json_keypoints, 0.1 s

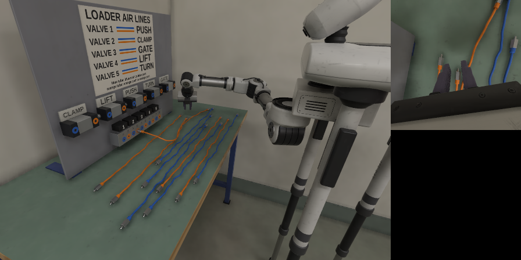R 800 -330 73, 20 -45 -87, -91 -41 1, 22. Base. Camera 276 750 503, 36 -82 -44, -91 -41 2
{"arm": {"points": [776.9, -275.1, 177.6, 819.8, -320.8, 73.1, 781.1, -338.2, 73.4]}, "base": [0.0, 0.0, 0.000]}

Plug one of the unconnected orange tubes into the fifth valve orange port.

{"arm": {"points": [786.5, -274.9, 171.6, 831.7, -319.8, 67.0, 787.3, -339.2, 67.4]}, "base": [0.1, 0.0, 0.000]}
